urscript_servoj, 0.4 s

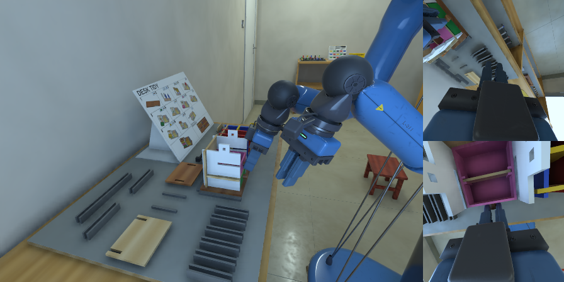R joints -44 20 89 -14 -94 42, 496 113 908, 35 0 -94, 0 -100 0, 13. L joints 13 -10 140 5 -110 -146, 393 269 979, 35 0 -94, -66 71 -25, 12. Torso joints 714. Base. Camera 407 724 1267, 29 -86 -42, -95 -30 -4
servoj([-0.7697, 0.3489, 1.5509, -0.2419, -1.6380, 0.7246]) # right
rq_move(220) # right
servoj([0.2277, -0.1737, 2.4371, 0.0880, -1.9182, -2.5413]) # left
rq_move(222) # left
set_torso([0.714])
set_base([0.000, 0.000, 0.0000])

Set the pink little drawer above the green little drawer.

servoj([-0.7679, 0.3487, 1.5501, -0.2409, -1.6375, 0.7239]) # right
rq_move(180) # right
servoj([0.2277, -0.1738, 2.4362, 0.0881, -1.9174, -2.5414]) # left
rq_move(127) # left
